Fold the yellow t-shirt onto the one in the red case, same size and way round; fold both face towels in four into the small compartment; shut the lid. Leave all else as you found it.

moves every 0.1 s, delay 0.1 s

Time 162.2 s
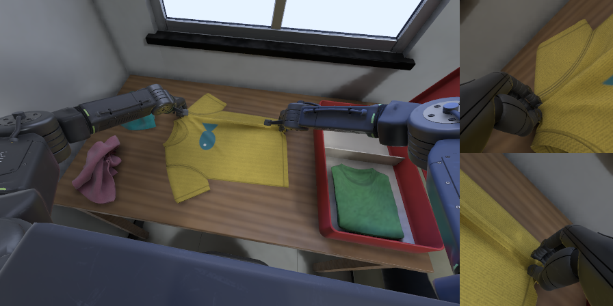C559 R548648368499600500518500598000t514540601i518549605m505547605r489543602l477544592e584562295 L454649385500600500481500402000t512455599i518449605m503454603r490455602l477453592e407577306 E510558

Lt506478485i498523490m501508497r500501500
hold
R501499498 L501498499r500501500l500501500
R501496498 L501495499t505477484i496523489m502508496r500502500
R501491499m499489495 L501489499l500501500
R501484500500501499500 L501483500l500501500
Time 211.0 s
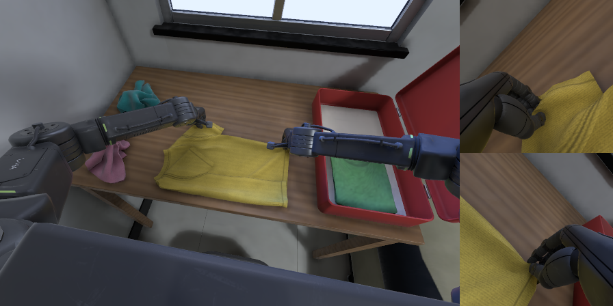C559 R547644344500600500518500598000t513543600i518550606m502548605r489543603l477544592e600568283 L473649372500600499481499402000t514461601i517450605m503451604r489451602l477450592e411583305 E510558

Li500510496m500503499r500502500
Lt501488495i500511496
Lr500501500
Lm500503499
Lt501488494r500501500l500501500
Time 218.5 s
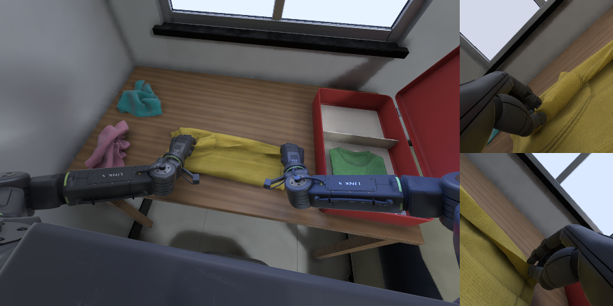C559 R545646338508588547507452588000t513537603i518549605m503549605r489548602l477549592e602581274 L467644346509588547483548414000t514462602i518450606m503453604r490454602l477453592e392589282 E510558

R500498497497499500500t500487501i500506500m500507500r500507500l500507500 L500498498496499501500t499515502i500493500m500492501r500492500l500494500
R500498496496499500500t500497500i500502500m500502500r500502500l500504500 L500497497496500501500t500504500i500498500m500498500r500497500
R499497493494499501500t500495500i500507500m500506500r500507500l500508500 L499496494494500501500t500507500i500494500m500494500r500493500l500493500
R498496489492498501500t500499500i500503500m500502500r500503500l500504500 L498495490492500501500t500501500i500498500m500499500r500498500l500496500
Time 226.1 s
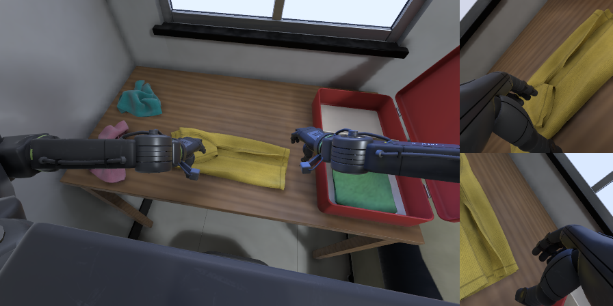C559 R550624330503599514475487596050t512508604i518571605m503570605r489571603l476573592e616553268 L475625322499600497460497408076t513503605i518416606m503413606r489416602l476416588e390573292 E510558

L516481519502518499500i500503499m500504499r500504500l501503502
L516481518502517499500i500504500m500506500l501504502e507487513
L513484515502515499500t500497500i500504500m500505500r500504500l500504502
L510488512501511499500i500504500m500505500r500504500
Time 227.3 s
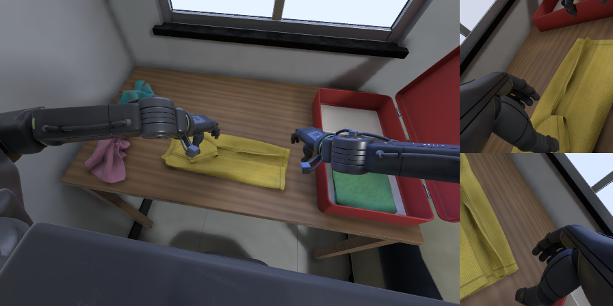C559 R551624330503599514475487596050t512508604i518571605m503570605r489571603l476573592e616553268 L483617331500600500435500424059t513496605i518425606m503424605r489423602l477422591e394567298 E510558

R517487477498497501500 L524504499500514500500t500495500i500503500m500502500
R522484469497496501500 L532506499500518499500t500498500i500501500
R525482464497495501500 L537507499500520499500t500496500i500501500m500501500r500501500l500501500
R526481463497495501500 L539507499501521500500t500490500i500504500m500503500r500502500l500502500
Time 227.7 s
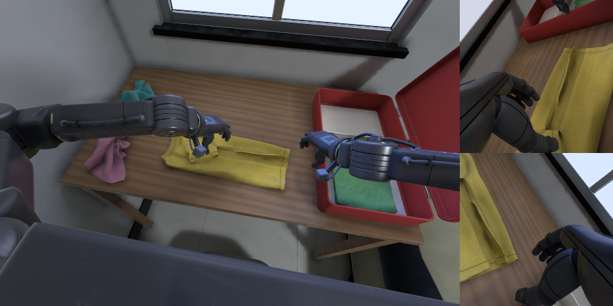C559 R556620322501599512472489595050t512508604i518571605m503570605r489571603l477573592e621551259 L492618331500600500423500436056t513494605i518426606m503426605r489425602l477424591e398569302 E510558

R526480463497495501500 L539507500501522500500t500499500i500500499m500501500
R525480463497495501500 L539508500501522500500t500493500i500504500m500504500r500503500l500502500
R526481462497494501500 L538509500500522499500t500504500i500501500m500502500
R527482461496494501500 L538509499500522499500t500502500i500502500m500502500r500502500
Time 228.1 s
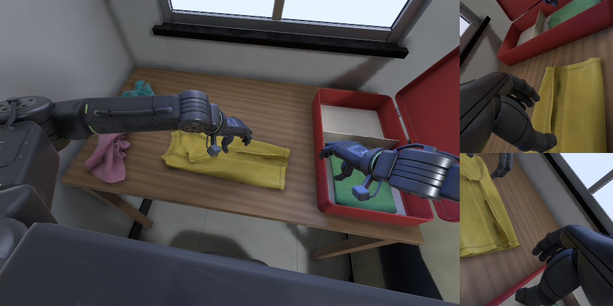C559 R565613309499600509466491594050t512508604i518571605m503570605r489571603l477573592e627548239 L505621331500600500409500458048t513489605i518428605m503428605r489428602l477427591e408571309 E510558

R528484460496494501500 L538510499500522499500e536501517
R530485459496494500500 L538512499501522500500t500500499r500501500l500501500e539502516
R532487457497494500500e484515427 L538515499501521500500i500501500m500501500e540503514
R535489455497494499500e477512430 L538517498500521500500r500501500
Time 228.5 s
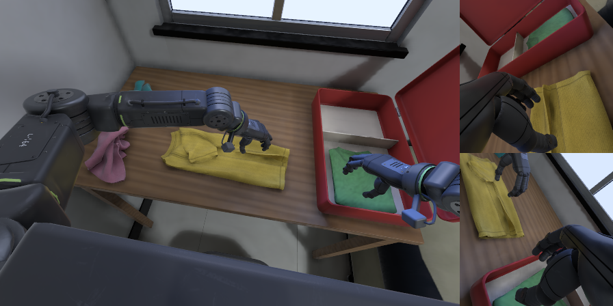C559 R575608295498600505460495591050t512508604i518571605m503570605r489571603l477573592e626552213 L519625331500600500401500484049t513491604i518430605m503429605r489429602l477428591e421572315 E510558

R535491452497494499500e471510432 L537519498500521499500
R534492452497494499500 L536520498501520499500t500500501
R529494459497495499500 L530518498501517499500
R523496468497496499500 L522514498501513499500
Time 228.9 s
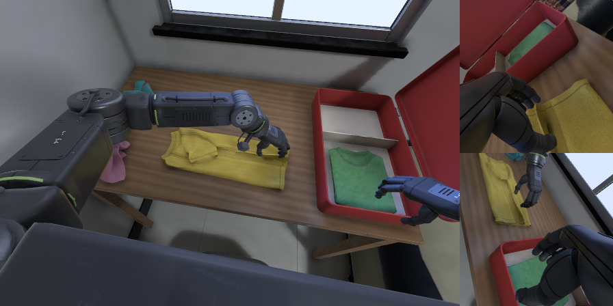C558 R587605279499600503453497588050t512508604i518571605m503570605r489571603l477573592e616557189 L532632330500600500400500509048t513491604i518430605m503430605r489430602l477428591e436575319 E510558

R514498481 L512508499
L505503500
hold
L499499499500500500500
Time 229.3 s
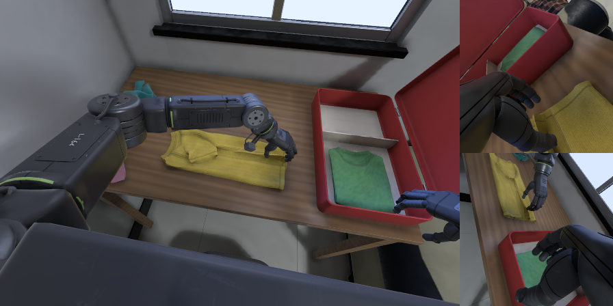C558 R592604273499600501451499587050t512508604i518571605m503570605r489571603l477573592e610557180 L537635330501600500402501518048t513490605i518430605m503430605r489430602l477428591e443577318 E510558

L499499499
hold
hold
R499499499
hold
L498499500
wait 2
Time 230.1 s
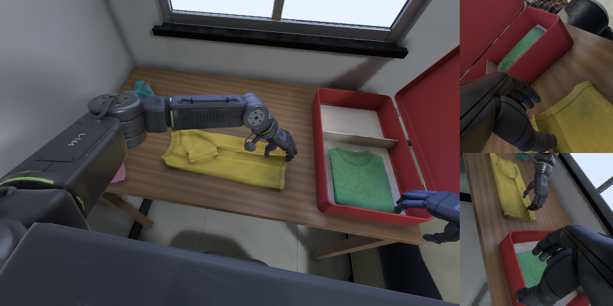C558 R592604273499600500451500587050t512508604i518571605m503570605r489571603l477573592e610557180 L537635330500600500402501518048t513490605i518430605m503430605r489430602l477428591e443577318 E510558

hold
L498504499
L497508499t500501500
L496514498
L496518498
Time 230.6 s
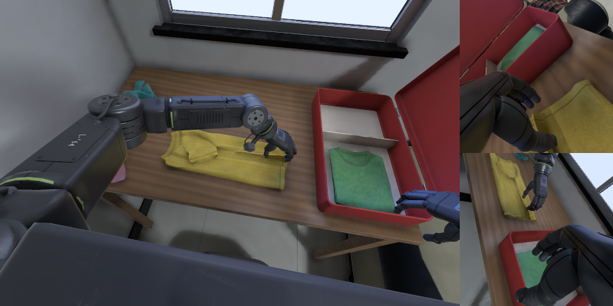C558 R592604273499600500451500587050t512508604i518571605m503570605r489571603l477573592e610557180 L536636330501600500402501518048t513491605i518430605m503430605r489430602l477428591e443578318 E510558

L495521498
L495521498500501501500
L496518498
L498514499
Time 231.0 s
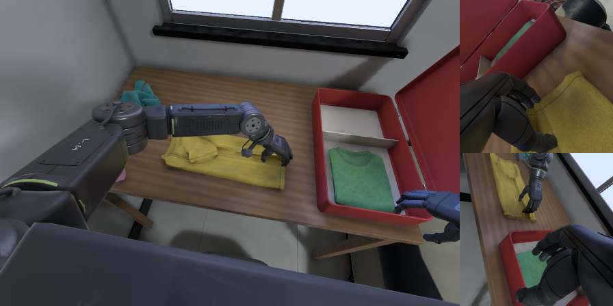C558 R592604273499600500451500587050t512508604i518571605m503570605r489571603l477573592e610557180 L535643330500600500402500518048t513491605i518430605m503430605r489430602l477428591e443582316 E510558

L499510499
L499508500
R498499499 L499506500
L499505499
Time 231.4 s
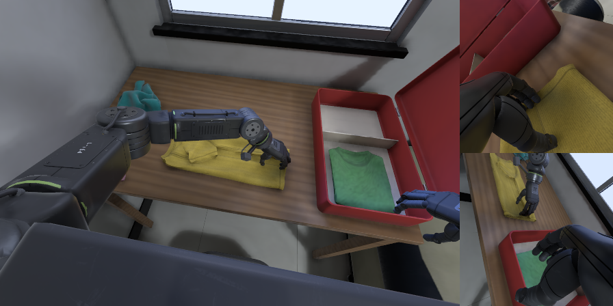C558 R592604273499600500451500587050t512508604i518571605m503570605r489571603l477573592e610557180 L535648330500600500402500519048t513491605i518430605m503430605r489430602l477428591e444584315 E510558

L499502499
Li500499500
Lm500499500
hold
Lt500500499
Lt500498499i500502500m500502500r500502500l500502500
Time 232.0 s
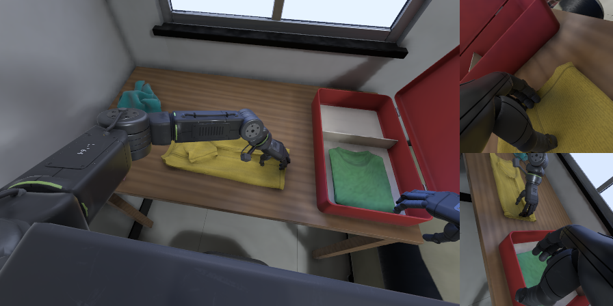C558 R591604273499600500451500587050t512508604i518571605m503570605r489571603l477573592e610557180 L535649330500600500402500519049t513491604i518430605m503430605r489430602l477428591e444584315 E510558

Lt500492499i500505500r500506500l500506500
Lt501482498i500510499m500505499r500506500l500506500
Lt501478497i500513499m500507499r500506500l500505500
Li500511499m500507499r500505500l500505500
Lt500493499m500506500r500507500l500507500
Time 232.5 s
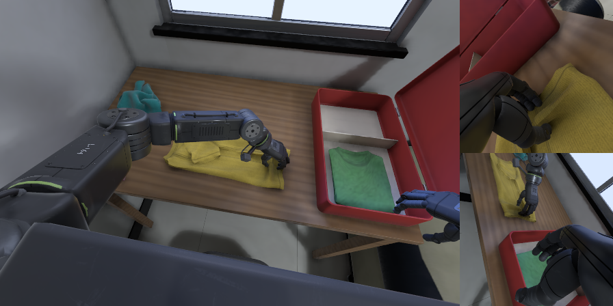C558 R591604273499600500451500587050t512508604i518571605m503570605r489571603l477573592e610557180 L535649330500600500402500519024t513474602i518440604m503436604r489437603l477435592e444584315 E510558

Lt500500501m500504500r500506500l500506500
Lt500504501i500501500m500501500r500502500l500502500
Lt500509502i500496501m500498501r500497500l500497500
Lt499512502i500494501m500496501r500494500l500494500
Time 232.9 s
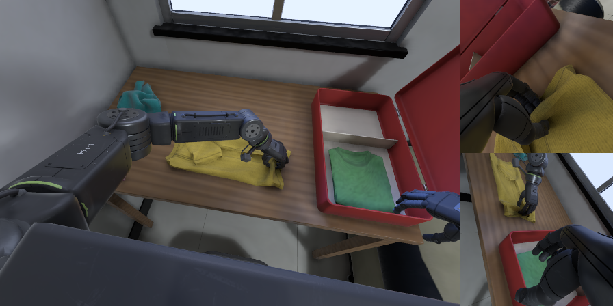C558 R591604273499600500451500587050t512508604i518571605m503570605r489571603l477573592e610557180 L535649330500600500402500519018t513473603i518443604m503440604r489442603l477441592e444584315 E510558

Lt499512502i500493501
Lt499510501i500493501l500497500
Lt500508500m500498500
Li500496500
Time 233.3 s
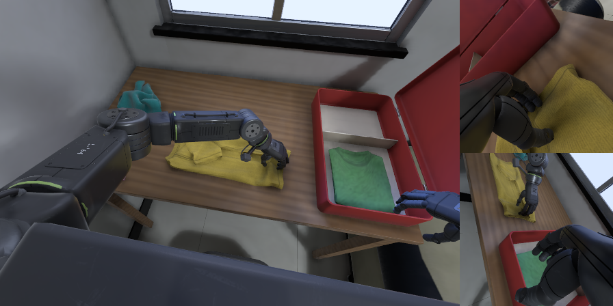C558 R591604273499600500451500587050t512508604i518571605m503570605r489571603l477573592e610557180 L535649330500600500402500519035t512484605i518437605m503437605r489437603l477435592e444584315 E510558

Lt501500500i500500501m500502500r500502500l500502500
Lt501490499i500504500m500502500r500505500l500505500
Lt501481497i500509499m500504500
Lt502474493i500513497m500506499
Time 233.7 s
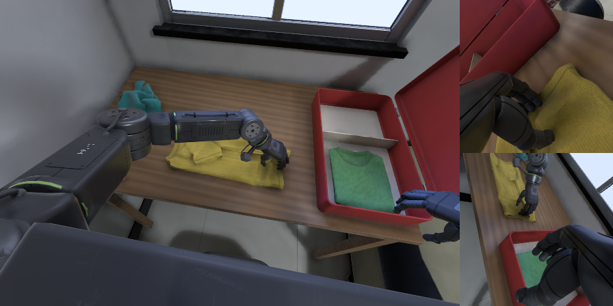C558 R591604273499600500451500587050t512508604i518571605m503570605r489571603l477573592e610557180 L535649330500600500402500519032t513482604i518438606m503438605r489440603l477438592e444584315 E510558

Lt502479494i500512497m500506499r500503500l500503500
Lt501489497m500506499r500505500l500505500
Lt500497500i500504499r500505500l500505500
Lt500501501i500503500r500505500l500505500
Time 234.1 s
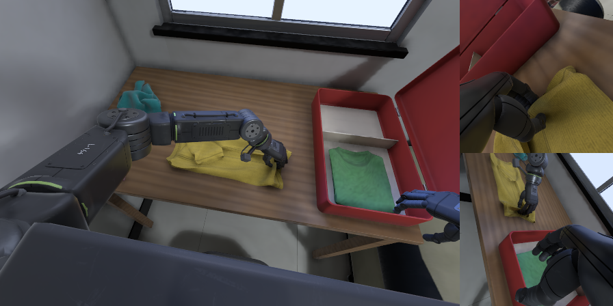C558 R591604273499600500451500587050t512508604i518571605m503570605r489571603l477573592e610557180 L535649330500600500402500519005t514463600i518447604m503444604r489444603l476443592e444584315 E510558

Lt500499500i500504500m500502500
Lt500497499i499505499m500502500r500503500l501503500
Lt500494498i499507498m500503500
Lt501489496i499509497m500504499r500502500l500502500
Li500510497m500504499
Lt501489495m500504499r500502500l500502500
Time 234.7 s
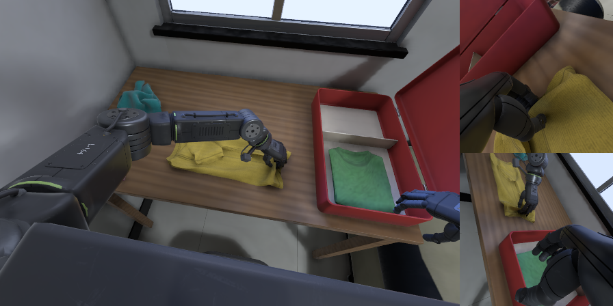C558 R591604273499600500451500587050t512508604i518571605m503570605r489571603l477573592e610557180 L535649330500600500402500519002t514463601i517448604m503448604r489450603l477448592e444584315 E510558

Lt501488495i500511497l500502500
Lm500504499r500502499
Ll500502500
Lt501487494i499512496m500504499r500502500
Li499513496l500502500
Lm501504499
Lt502486494r500501500
Lm500505498r500501500
Li500513495m500505498l500501500
Lt502485493r500501500
Li500514495
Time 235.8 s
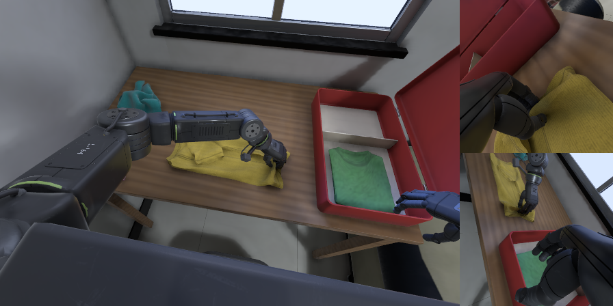C558 R591604273499600500451500587050t512508604i518571605m503570605r489571603l477573592e610557180 L535649330500600500402500519001t514463602i517449605m504450605r489454603l476452592e444584315 E510558

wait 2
L497497499
L496492500
L493485501501499499500
L491478502501499498500
L486473503500500496500r500501500e480487504
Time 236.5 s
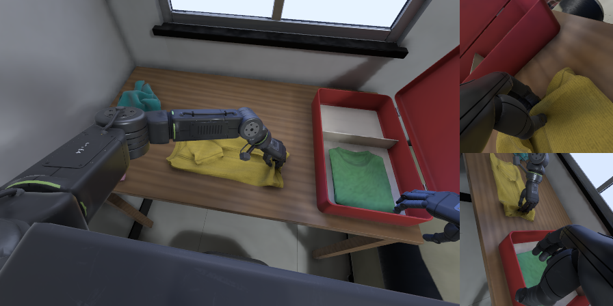C558 R591604273499600500451500587050t512508604i518571605m503570605r489571603l477573592e610557180 L534647330500600500402500519001t514463602i518449605m504451604r489454603l476453592e443583316 E510558

L482471504499500495500m500505498
L478471505498500493500
L476470506498500492500l500501500
L472471506498500491500
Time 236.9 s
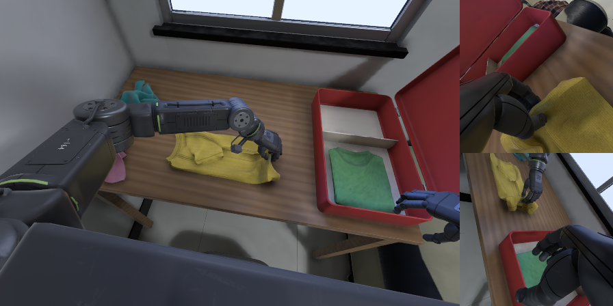C558 R591604273499600500451500587050t512508604i518571605m503570605r489571603l477573592e610557180 L529637332505600500402505518001t514463602i518448605m503451604r489455603l476453592e434579317 E510558

L470473506498500491500
L468476507498500491500
L466478507499501491500t501485493
L464481508499501491500
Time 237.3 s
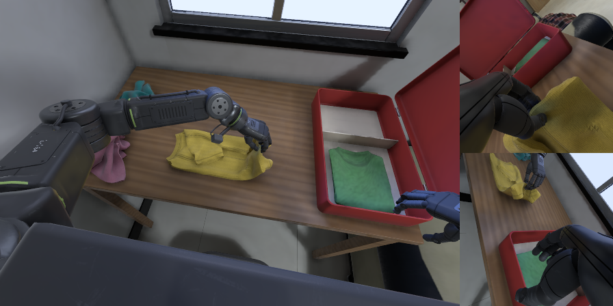C558 R592604273499600500451500587050t512508604i518571605m503570605r489571603l477573592e610557180 L520628334516599498403516518001t514463602i518448606m503451605r489455603l476454592e422577314 E510558

L463484508498500491500
L463487509498500492500t501485493
L462491508498500492500e473499484
L461497509498500492500
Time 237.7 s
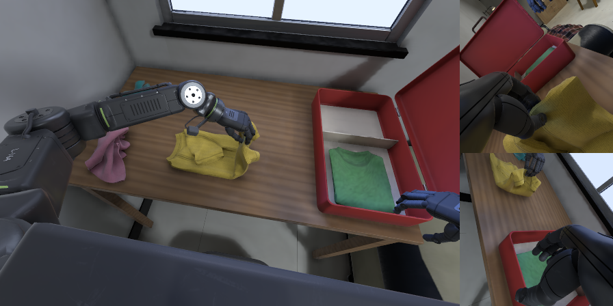C558 R592604273499600500451500587050t512508604i518571605m503570605r489571603l477573592e610557180 L508622337526596496405527518001t514463602i518448606m503451605r489455603l476454592e411578308 E510558

L460501509498500492500
L461507508499500493500
L462509508499500493500
L464512508499500494500
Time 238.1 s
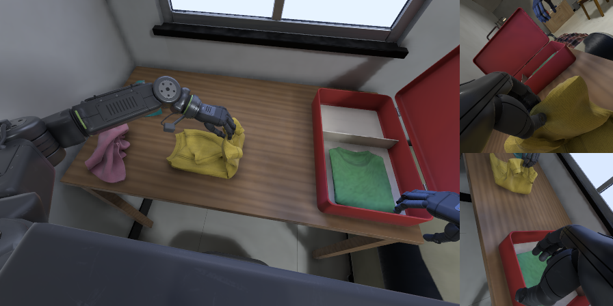C558 R592604273499600500451500587050t512508604i518571605m503570605r489571603l477573592e610557180 L495621341536593494408536517000t514462602i518448606m503451605r489455603l476454592e403578302 E510558

L465514508499500494500
L468515507499500495500
L471516506499500495500
L474517505499500496500e498505494
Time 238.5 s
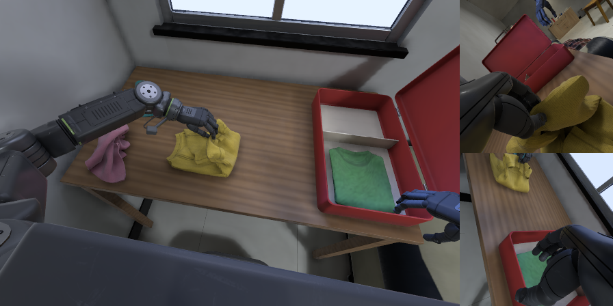C558 R592604273499600500451500587050t512508604i518571605m503570605r489571603l477573592e611557180 L483626344543590493411543517000t514462602i518448606m503451605r489455603l476454592e399581297 E510558

L476518504499500496500e499505496
L477519504499500496500
L478519504500500496500
L479519504500500496500
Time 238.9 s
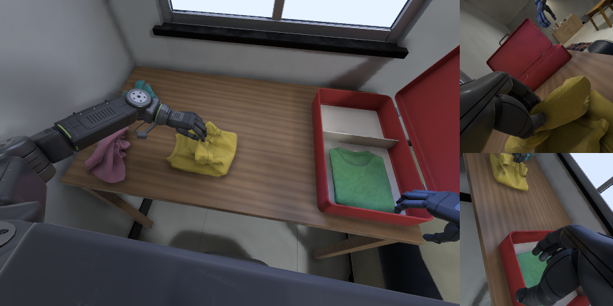C558 R592604273499600500451500587050t512508604i518571605m503570605r489571603l477573592e611557180 L474632346547588492414548516000t514462602i518448606m503451605r489455603l476454592e398583295 E510558

L480518504500500497500
L483516503499500497500
L486512502
L492507501
